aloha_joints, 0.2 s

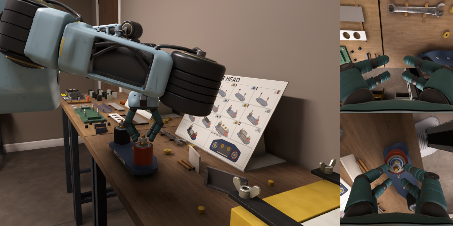R joints 71 37 -78 128 -103 99 110, 335 -77 111, 0 0 -100, -93 37 0, 28, tips 18 -22 131, 19 22 131, -19 18 130, -19 -17 130. L joints 106 66 -96 116 -80 94 -39, 423 261 205, 0 -1 -100, 2 -100 1, 24, tips 19 20 109, 19 -20 109, -19 -19 109, -19 20 109. Torso joints 735. Base. Camera 62 -745 334, 46 86 -21, 88 -47 3
[1.848, 1.151, -1.679, 2.019, -1.405, 1.646, -0.686, 0.21, 0.019, 0.020, 0.109, 0.019, -0.020, 0.109, -0.019, -0.019, 0.109, -0.019, 0.020, 0.109, 1.233, 0.643, -1.369, 2.229, -1.794, 1.729, 1.919, 0.25, 0.018, -0.022, 0.131, 0.019, 0.022, 0.131, -0.019, 0.018, 0.130, -0.019, -0.017, 0.130, 0.735, 0.000, 0.000, 0.000]

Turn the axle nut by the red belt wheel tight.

[1.848, 1.151, -1.679, 2.020, -1.404, 1.646, -0.686, 0.21, 0.019, 0.020, 0.109, 0.019, -0.020, 0.109, -0.019, -0.019, 0.109, -0.019, 0.019, 0.109, 1.264, 0.654, -1.405, 2.267, -1.778, 1.705, 1.315, 0.24, 0.018, -0.021, 0.131, 0.019, 0.022, 0.131, -0.019, 0.020, 0.131, -0.019, -0.020, 0.131, 0.735, 0.000, 0.000, 0.000]
